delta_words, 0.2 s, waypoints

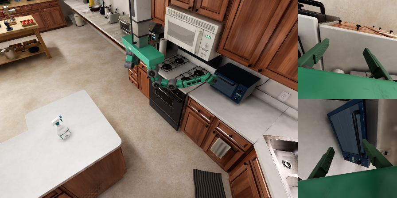R 741 1132 1368, 64 58 50, 47 -81 35, 83. L -33 1281 2176, 0 100 0, -54 0 84, 104. Base. Camera 1394, 0 72 69, 100 0 0

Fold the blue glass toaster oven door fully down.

R right 35 down 4 away 11 tipnear 2 cw 1 tipleft 2 close 36 L right 0 B500500500
